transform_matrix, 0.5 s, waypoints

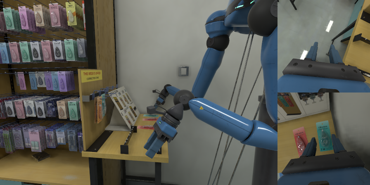R 456 -612 65, 56 -3 -83, -4 -100 1, 52. L 429 195 117, 55 14 -82, 24 -97 0, 40. Base. Camera 384 719 410, 15 -98 -14, -99 -15 -2
right matrix: 0.830 -0.035 0.557 0.456 -0.021 -0.999 -0.032 -0.612 0.557 0.015 -0.830 0.065; gripper: 0.052
left matrix: 0.798 0.239 0.553 0.429 0.196 -0.971 0.137 0.195 0.569 -0.001 -0.822 0.117; gripper: 0.040
base: 0.000 0.000 0.000

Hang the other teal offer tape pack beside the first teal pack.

right matrix: 0.838 -0.030 0.544 0.453 -0.025 -1.000 -0.017 -0.612 0.544 0.001 -0.839 0.062
left matrix: 0.798 0.239 0.553 0.430 0.196 -0.971 0.137 0.195 0.569 -0.001 -0.822 0.118
